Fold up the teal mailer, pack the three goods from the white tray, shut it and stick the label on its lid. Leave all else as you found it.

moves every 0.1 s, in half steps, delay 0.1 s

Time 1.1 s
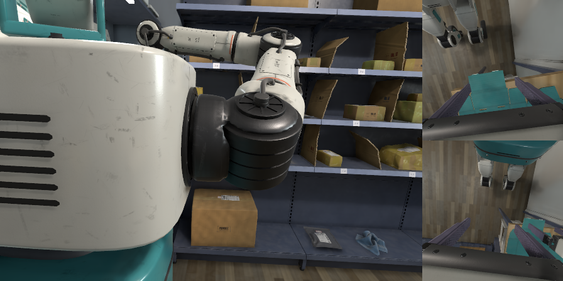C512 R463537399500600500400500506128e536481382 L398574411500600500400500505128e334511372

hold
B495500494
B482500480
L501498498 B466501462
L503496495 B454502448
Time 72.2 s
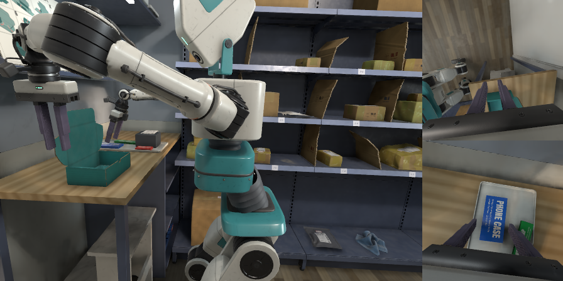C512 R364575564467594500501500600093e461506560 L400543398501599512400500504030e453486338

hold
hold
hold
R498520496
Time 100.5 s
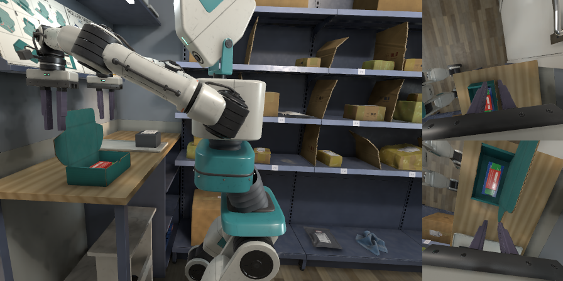C512 R387536498498600507400498496029e452482536 L381536425498600493400499505030e438482381

R477506495503512499500
hold
hold
R499500502
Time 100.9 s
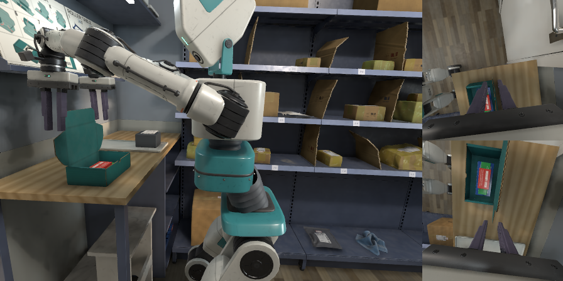C512 R383537497500600509400500505029e447483527 L380537426498600491400499505030e438483385

hold
hold
hold
R499514494500500500497 L500514507498500499497e502500508
R496526491500500500495 L500528512499500497494
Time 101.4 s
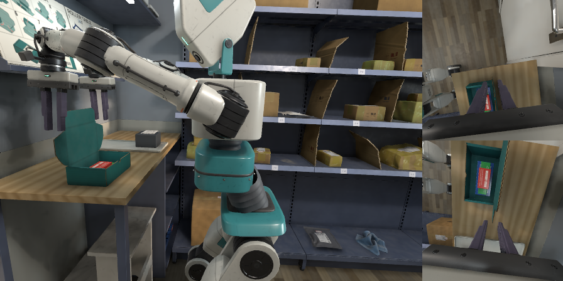C512 R383537497500600509400499505029e447483528 L380537426498600492400499505030e438483385

R496534488 L499532513
R496534488501498498494e496510495 L499532513500498500500
R498532489e498508496 L500532512500498500494
R499530490500500500495e497508501 L501532510500500500494
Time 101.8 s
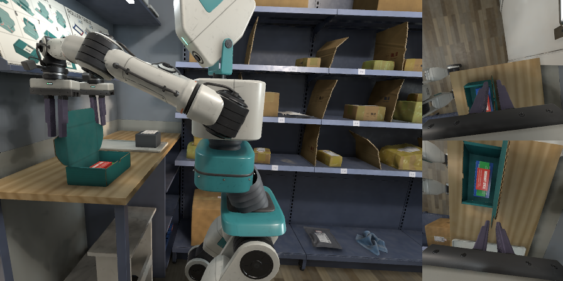C512 R382543495500600509400500504018e446485527 L380543429499600491400500504024e437485387

R500522493 L501520506500500500494
L499508502500500500496
hold
R500498500498500499495 L500500500500500500495
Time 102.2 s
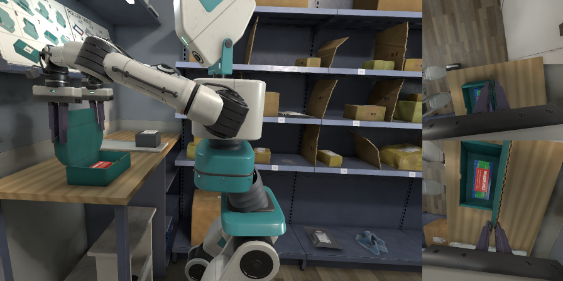C512 R382548494500600509400500504013e446486527 L380548430500600491400500504014e436487387

hold
R500500500500500500497 L500498500500500500497
hold
R500500500500500500497 L500500500500500500497
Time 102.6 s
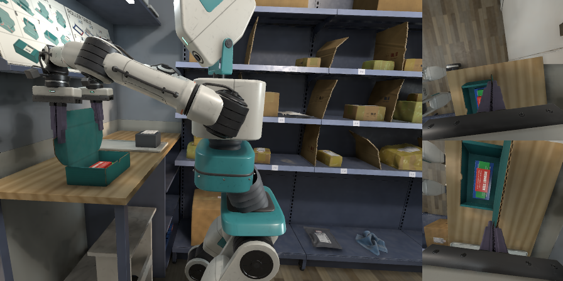C512 R382547494501600509400500504002e446487527 L380548430500600491400500504002e436487387

hold
hold
R507500500500530500504 L509498501502470501504
R515500498500564500500 L515498502502436501500
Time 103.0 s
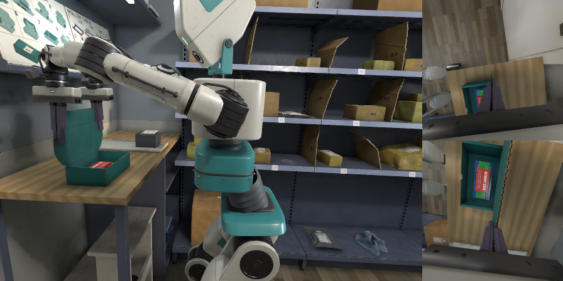C512 R382548494501600509400500507002e445487527 L380548430500600491400500501002e436487387

R520500494500584500500 L520498506500416500500e504492500
R522500488500594500500 L522500510502406501500e503488499
R520500484499600502500 L521500516502400501500e507488497
R517500480500600504500 L519500519502400504500
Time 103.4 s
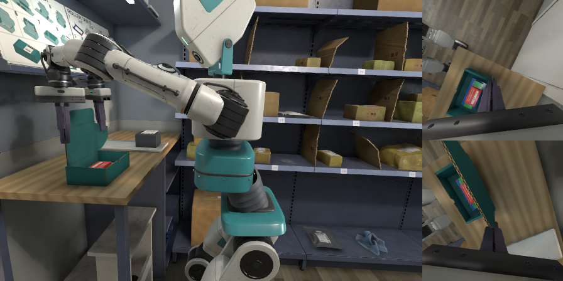C512 R387548492505600506425500566002e446485527 L384548432505600493420499440002e437486387

R514502478498598506500 L517500522503404507500
R511502476497592508500e512482510 L512502522505408508500
R507504478494580513500e516478515 L508504521507418512500
R502506482495566518500 L505506518507434519500e517470470
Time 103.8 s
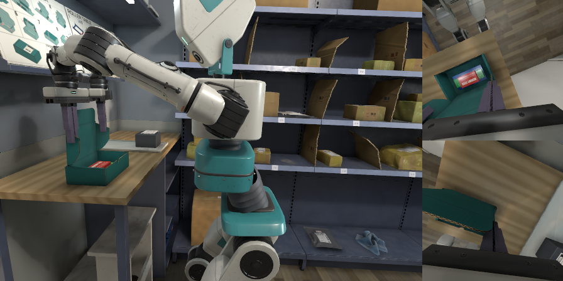C512 R389548487502600502487499599002e448482529 L387548436503600498480499402002e438483384

R506512490495540530500 L508510510507462530500e524458456
R511518498499516542500 L510518504506484542500e532450447
R516526501503504552500 L514524500504494553500
R516530501502502556500 L515530498502498556500
